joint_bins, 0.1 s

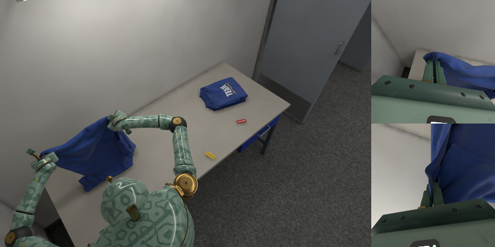R joints 103 39 -98 90 70 -69 -125, 669 -221 1258, 81 -2 -59, -27 88 -40, 4. L joints 87 33 -74 87 65 -81 78, 676 177 1257, 81 -2 -59, -2 -100 -1, 4. Torso joints 458. Base. Camera -331 39 2342, 49 -40 -77, -66 -76 -3

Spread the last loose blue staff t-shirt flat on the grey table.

128 122 130 115 122 135 122 5 130 122 130 114 122 139 118 0 128 128 128 128
